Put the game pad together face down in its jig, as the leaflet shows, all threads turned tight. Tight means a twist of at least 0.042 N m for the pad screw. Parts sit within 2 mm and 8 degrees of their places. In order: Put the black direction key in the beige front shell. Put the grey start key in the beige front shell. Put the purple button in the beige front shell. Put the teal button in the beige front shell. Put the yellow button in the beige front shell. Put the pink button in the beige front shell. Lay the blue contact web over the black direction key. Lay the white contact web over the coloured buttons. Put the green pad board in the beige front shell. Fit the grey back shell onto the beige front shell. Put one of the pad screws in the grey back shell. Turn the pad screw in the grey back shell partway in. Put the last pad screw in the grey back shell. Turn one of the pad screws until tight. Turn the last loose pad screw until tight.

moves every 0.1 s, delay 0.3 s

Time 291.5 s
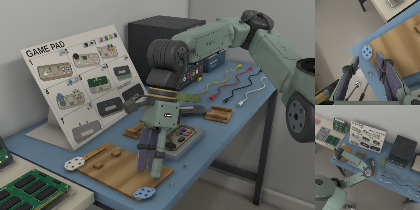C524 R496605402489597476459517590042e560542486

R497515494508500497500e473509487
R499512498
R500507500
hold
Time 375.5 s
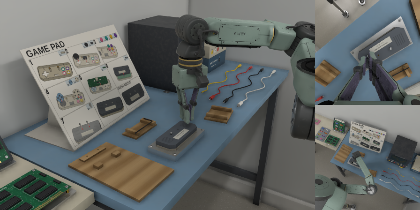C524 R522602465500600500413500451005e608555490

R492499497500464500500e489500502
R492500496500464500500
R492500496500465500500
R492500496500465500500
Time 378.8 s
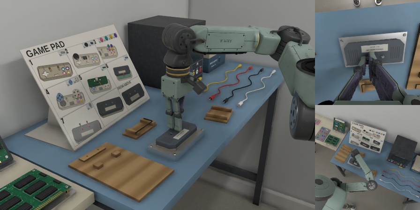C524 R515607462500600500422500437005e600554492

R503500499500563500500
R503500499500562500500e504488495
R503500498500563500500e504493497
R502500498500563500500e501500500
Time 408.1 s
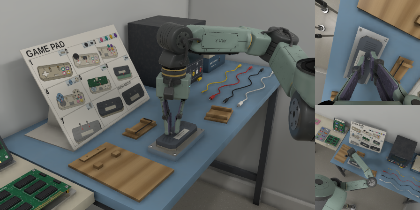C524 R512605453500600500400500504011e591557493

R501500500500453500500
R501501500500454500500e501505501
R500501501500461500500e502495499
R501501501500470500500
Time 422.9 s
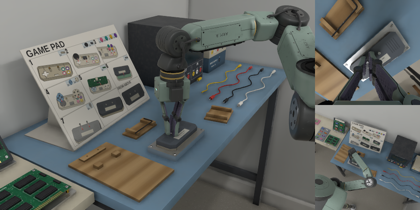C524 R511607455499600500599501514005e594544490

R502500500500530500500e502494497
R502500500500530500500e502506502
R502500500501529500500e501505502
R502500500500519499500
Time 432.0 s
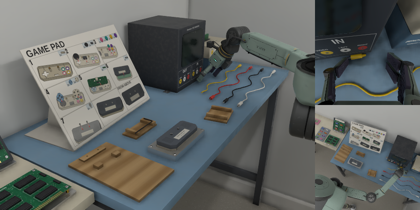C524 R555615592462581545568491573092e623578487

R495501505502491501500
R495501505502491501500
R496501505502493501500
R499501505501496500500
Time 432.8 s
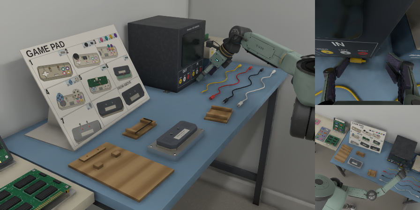C524 R553615595452579539554491584092e618580489

R507501501500511499500
R507501501500511500500
R507501502501510500500
R507501501501510500500
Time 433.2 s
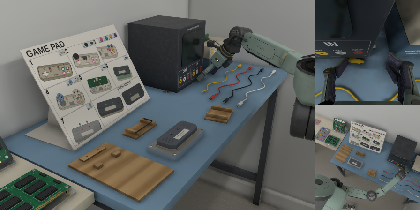C524 R555615596457579544563491577092e621579488

R507501501500511499500
R507501500500511499500
R506501500500510499500
R507501500500510500500
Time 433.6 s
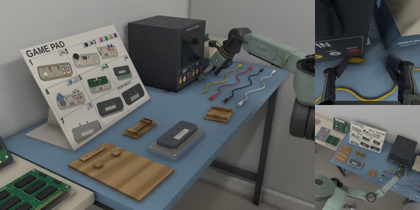C524 R558615596464578551574491567092e624578486

R508501500500511500500
R507501499500510499500
R504501499500506499500
R501501500
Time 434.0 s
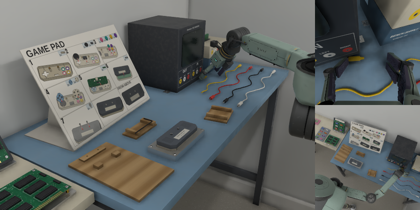C524 R561615596472578555583491555092e626577486

hold
hold
R499500501501498498500
R498499503502495497500
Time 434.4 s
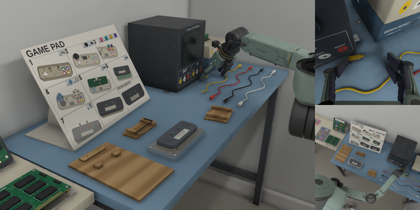C524 R562615596476579557587491549092e626576485

R497499504503493496500
R498499504502495496500
R500499504502499497500
R502500503501504499500
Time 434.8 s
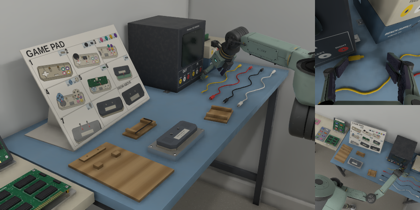C524 R562615597475578557583487554092e626576486

R505500502501508500500
R506501501500510499500
R506501501500510499500
R505501501500512499500
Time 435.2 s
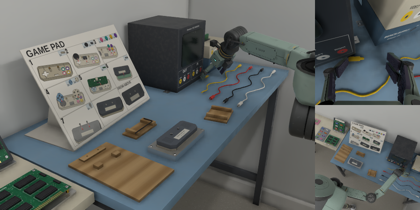C524 R562614598479578559585485550092e625575486

R506501500500514500500
R506501499500516500500
R506500498501517500500
R505500498501518499500
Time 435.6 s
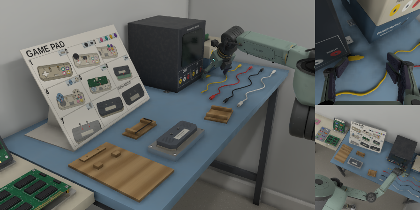C524 R565614598489578562592484535092e624573487

R504500497500518499500
R505500497500519499500
R505501497500519500500
R505501497500515500500
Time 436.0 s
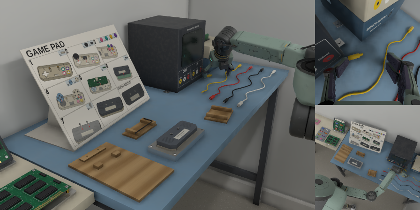C524 R567614597505578563598484511092e621571488

R505502498499510500500
R506501499499506499500
R506501500
R505501500
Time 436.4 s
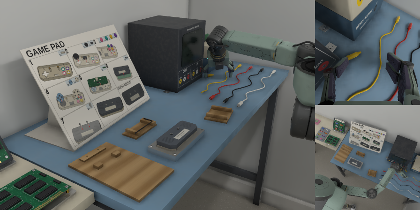C524 R569614595518578560598485490092e616569490

R506501500
R505501500
R503501501
hold
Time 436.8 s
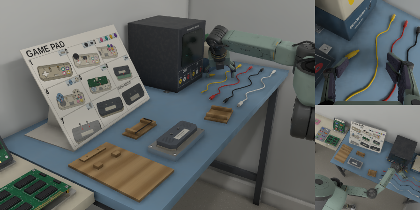C524 R571614595520578560598484488092e617569489

hold
R500500500
R500495500
R499489500
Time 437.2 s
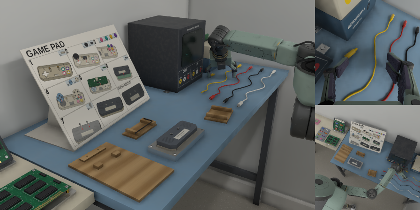C524 R572614595520578560598484488092e617569489

R499488504496502502500
R500492509492504504500
R500498514488506505500
R500501516487507506500
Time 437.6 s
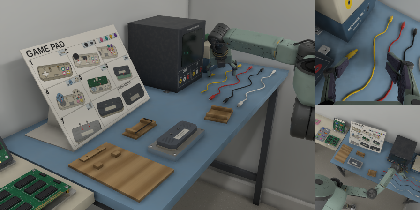C524 R572611596520579558598485487092e616568490

R499502514488506505500
R500502511491505504500
R500502508494504503500
R501505504497502501500
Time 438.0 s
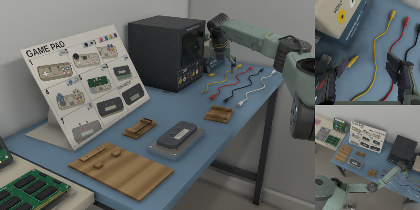C524 R572611602517589541598490481092e597566494

R500508501499501500500
R501509501
R500508501
R500506501
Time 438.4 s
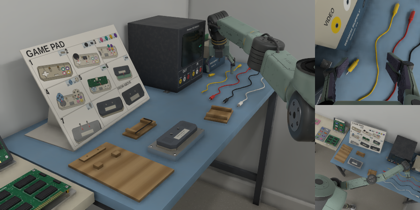C524 R572613603516592535597491478092e583566495

hold
hold
hold
R501500498
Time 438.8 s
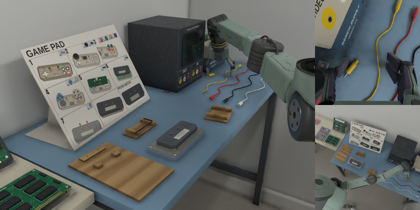C524 R572616604516592535597491478092e583567495

R502500496500501500500
R504500495500502500500
R503500495500502500500
R504500495500502500500
R504500495500503500500
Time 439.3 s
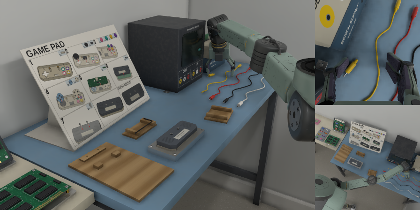C524 R572615603517592535597491477092e588567495

R503500495499503500500
R503500495499503500500
R503500494499504501500
R504500494500504501500
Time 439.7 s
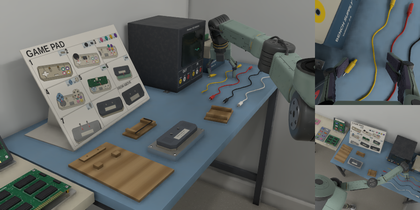C524 R574615601518592534596491473092e592568495

R503500495500504500500
R503500495499504500500
R502500494499504500500
R503500494499504501500
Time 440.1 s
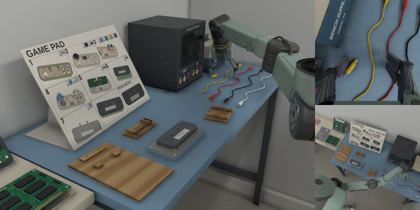C524 R575615598519592533595492469092e596568494

R503500495499504501500
R503500495499504500500
R503500494499504500500
R503500494499505500500
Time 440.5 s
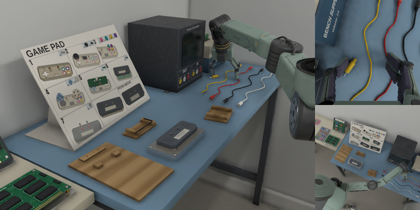C524 R576615596520593531593492463092e598567494

R502500495500504500500
R502500495500504500500
R503500495499504501500
R503500496499503501500
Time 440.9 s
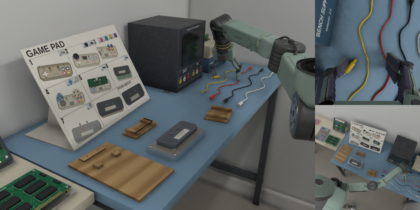C524 R577615594522593528590491457092e599567494

R502500497500502500500
R501500498
R501500498500501500500
hold
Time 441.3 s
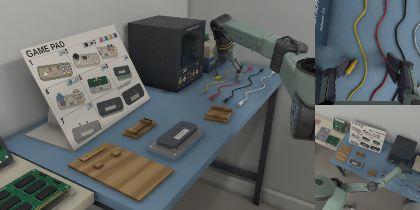C524 R578615592523594527588492453092e601567493

hold
hold
hold
R493497501499501502500
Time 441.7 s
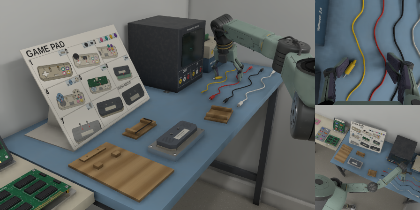C524 R579615591523594527587492452092e602567493

R487494502498503505460
R483493502497504506460
R484495502497505506460
R485496503498505505460
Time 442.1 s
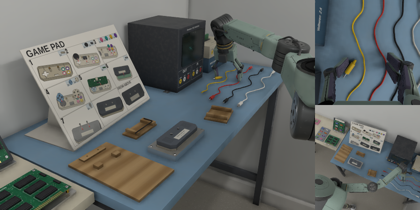C524 R576614592521595525587494451091e599567494

R486497503498504505460
R490499502499503504464
R493500501499502503500
R497500500
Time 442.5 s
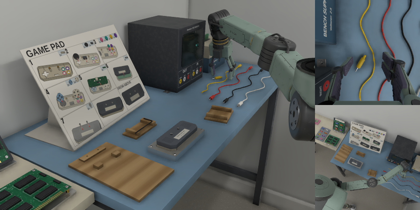C524 R570613593515597520584498446064e587565495

R498500500
R500501500
R500503500
R500504500
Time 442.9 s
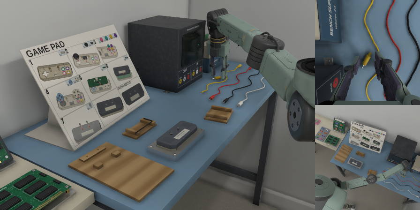C524 R568612593512597519583501444032e583564494

R500504500
R500503500
R500502500
hold
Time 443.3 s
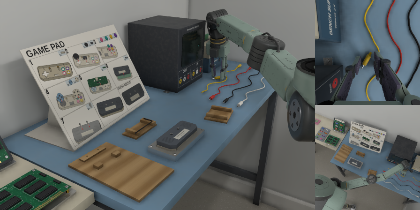C524 R568614593512597519583500444032e583565495

hold
R500500500500500500488
hold
R500501500
hold
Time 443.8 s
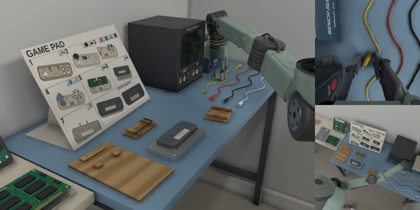C524 R568614593512597519583500444032e583565495

hold
R501500500500500500494
hold
R500501501
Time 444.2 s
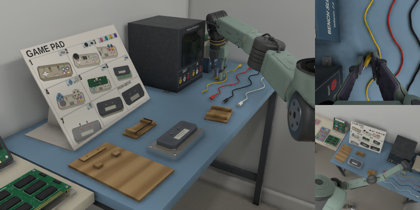C524 R568615593512597519583500444020e583565495

hold
hold
hold
R499501500500500500495
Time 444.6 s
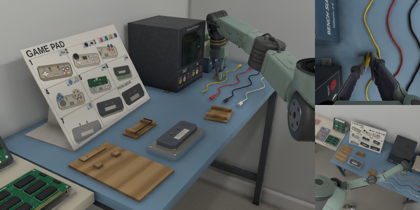C524 R568614593512597519583500444015e583565495

hold
R500501500500500500495
hold
hold
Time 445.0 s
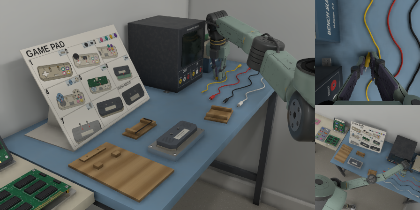C524 R568614593513597519583500444012e583565495

hold
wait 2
R500496498
R500491495
R499486487
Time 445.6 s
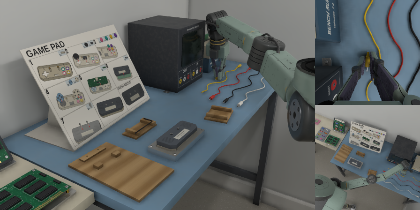C524 R568614593512597519583500444011e583565495

R496486478
R490489468500499500500
R482494462500498501500e541506494
R476498457499497501500e531509495
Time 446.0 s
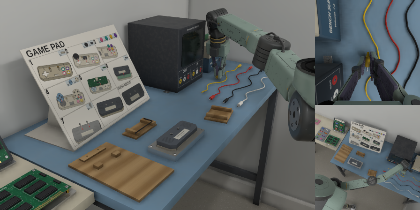C524 R567611589513597519583500444011e595564494

R473500456499497500500
R471500454499497500500
R471500455499497500500
R471500454499497501500e511491496
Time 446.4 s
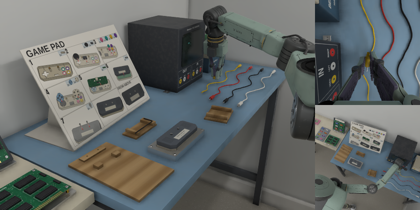C524 R560608573512597520584501446011e609567492

R473501457499498500500
R478504464499498500500
R482509473
R489513484
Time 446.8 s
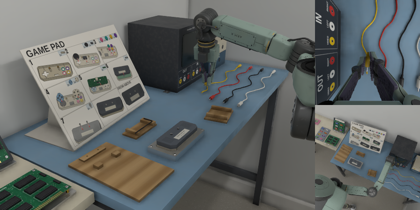C524 R548608555511597521586501450011e614565490

R493514490
R497512495
R499508498
hold
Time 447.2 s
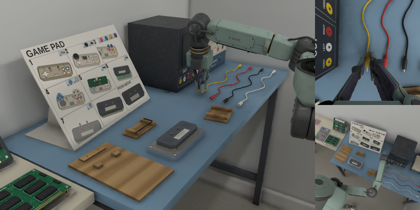C524 R542612545511597521587501451011e614567490

hold
R500501500499499500508
hold
R500501500500500500500
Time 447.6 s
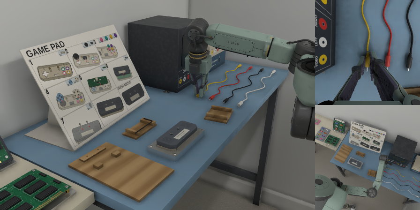C524 R541614544511597521587501451011e614568490

hold
hold
R500500501
R500496501
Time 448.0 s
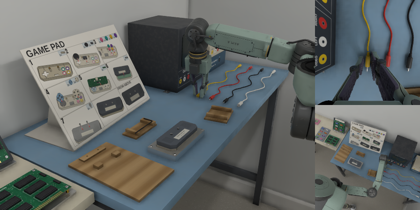C524 R541614544511597520587501451019e614568490

R500488500
R502480495503497501540e508484496
R506477488508491501500e523483490
R511473480515485502500
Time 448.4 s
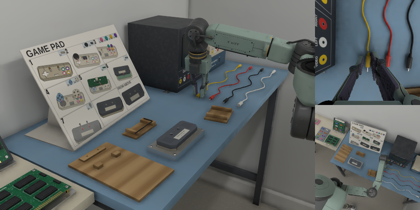C524 R541613544511597520587501451019e614567490

R514469472520480504500
R516467469522478504500
R516468470521478503500
R514473475518481503500
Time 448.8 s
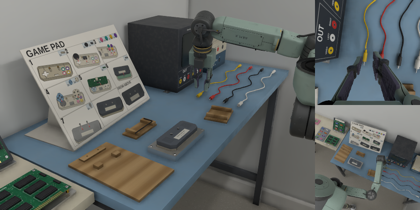C524 R545601536502592540595511470040e629561483

R509482483512487502500
R505491491507493501500
hold
hold
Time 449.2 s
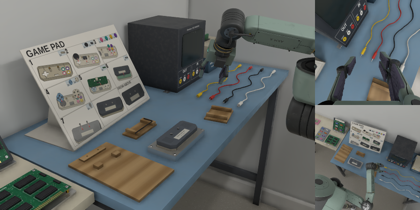C524 R551591526486579560598519498059e646562471

R500500501
hold
hold
hold
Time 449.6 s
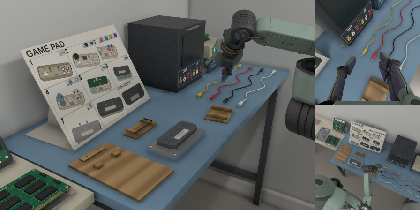C524 R551590525483577562598519503059e648563469

hold
hold
hold
hold
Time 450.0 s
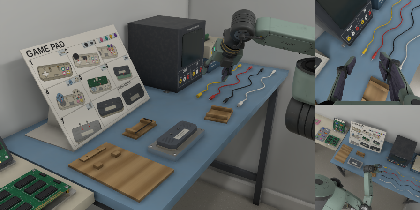C524 R551590525483577562598519503059e648563469

hold
hold
hold
hold
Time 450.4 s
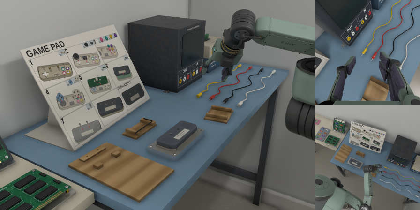C524 R551590525483577562598519502059e648563469

done
